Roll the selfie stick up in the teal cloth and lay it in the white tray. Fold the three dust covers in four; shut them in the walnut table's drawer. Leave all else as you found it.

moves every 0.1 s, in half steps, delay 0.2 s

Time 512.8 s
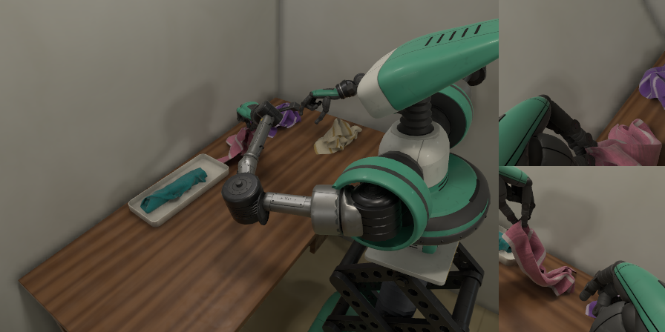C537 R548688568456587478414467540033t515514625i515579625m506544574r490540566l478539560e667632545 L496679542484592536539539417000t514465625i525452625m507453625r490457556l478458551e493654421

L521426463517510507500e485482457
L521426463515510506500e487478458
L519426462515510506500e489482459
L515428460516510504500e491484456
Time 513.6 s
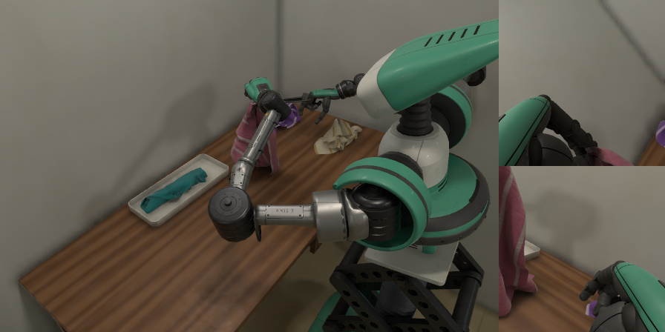C537 R548688568456587478414467540033t515514625i515579625m506544574r490540566l478539560e667632544 L503646526482578560523563425000t513465625i525453625m507453625r490457556l478458551e488647402

L497452469510504503500
L497472480
L499486490503500499500
L499494497
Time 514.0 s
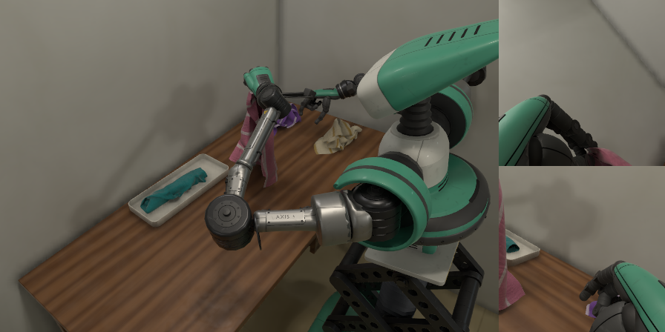C537 R548688568456587478414467540033t515514625i515579625m506544574r490540566l478539560e667632544 L503633518482572567518570431000t513465625i525453625m507453625r490457556l478458551e487644393

L500498500
hold
hold
hold
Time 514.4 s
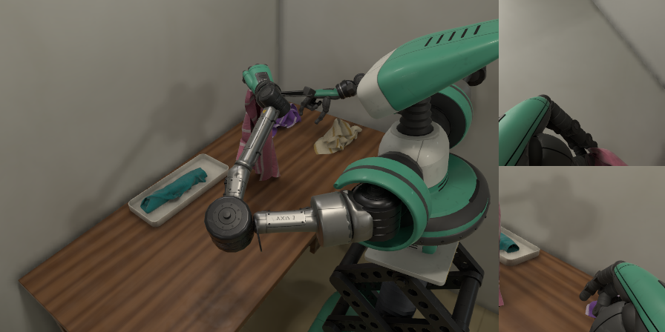C537 R548688568456587478414467540033t515514625i515579625m506544574r490540566l478539560e667632544 L502631517482571568519570432000t513465625i525453625m507453625r490457556l478458551e487644392

hold
hold
hold
hold
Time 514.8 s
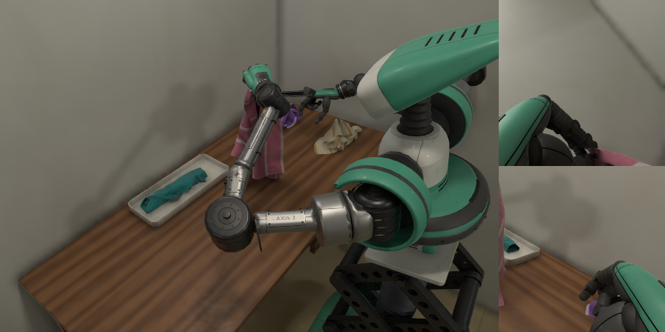C537 R548688568456587478414467540033t515514625i515579625m506544574r490540566l478539560e667632544 L502631517482571568519570432000t513465625i525453625m507453625r490457556l478458551e487644392

hold
hold
hold
hold
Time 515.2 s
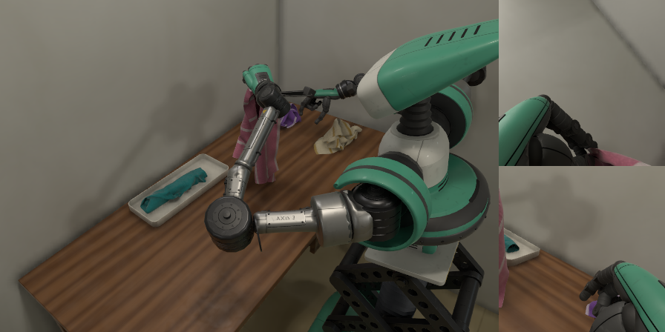C537 R548688568456587478414467540033t515514625i515579625m506544574r490540566l478539560e667632544 L502631517482571568519570432000t513465625i525453625m507453625r490457556l478458551e487644392

hold
hold
hold
hold
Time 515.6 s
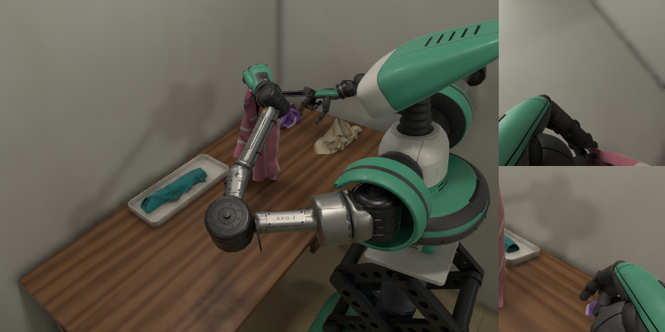C537 R548688568456587478414467540033t515514625i515579625m506544574r490540566l478539560e667632544 L502631517482571568519570432000t513465625i525453625m507453625r490457556l478458551e487644392

hold
hold
hold
hold
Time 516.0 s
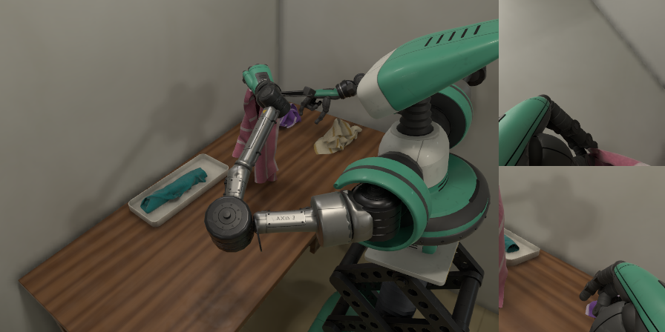C537 R548688568456587478414467540033t515514625i515579625m506544574r490540566l478539560e667632544 L502631517482571568519570432000t513465625i525453625m507453625r490457556l478458551e487644392

hold
hold
hold
hold
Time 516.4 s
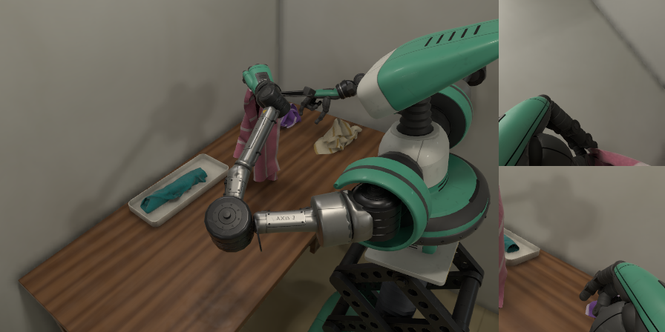C537 R548688568456587478414467540033t515514625i515579625m506544574r490540566l478539560e667632544 L502631517482571568519570432000t513465625i525453625m507453625r490457556l478458551e487644392

hold
hold
hold
hold
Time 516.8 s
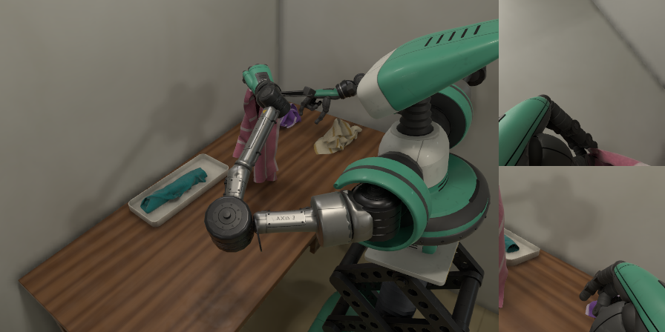C537 R548688568456587478414467540033t515514625i515579625m506544574r490540566l478539560e667632544 L502631517482571568519570432000t513465625i525453625m507453625r490457556l478458551e487644392

hold
hold
hold
hold
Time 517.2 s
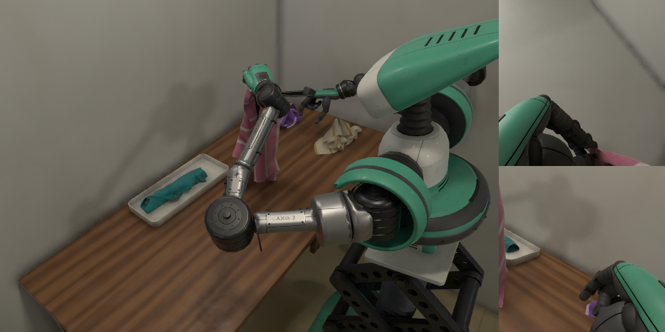C537 R548688568456587478414467540033t515514625i515579625m506544574r490540566l478539560e667632544 L502631517482571568519570432000t513465625i525453625m507453625r490457556l478458551e487644392

hold
hold
hold
hold
hold
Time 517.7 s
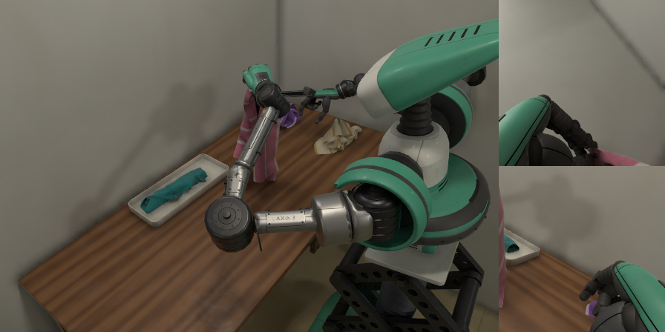C537 R548688568456587478414467540033t515514625i515579625m506544574r490540566l478539560e667632544 L502631517482571568519570432000t513465625i525453625m507453625r490457556l478458551e487644392

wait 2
Ri500501500
Rt500496500i501506501m499500506
Rt500488501i504514501m499503525
Rt500479500i505521500m499534546
Rt500479498i506520498m500559542
Rt500486498i505512498m500556523
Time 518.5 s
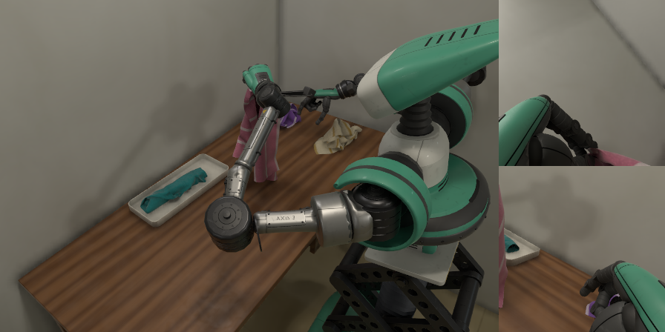C537 R548688568456587478414467540046t515506625i517590627m506544592r490540566l478539560e667632544 L502631517482571568519570432000t513465625i525453625m507453625r490457556l478458551e487644392

Rm502529503
Rm501511499
hold
hold
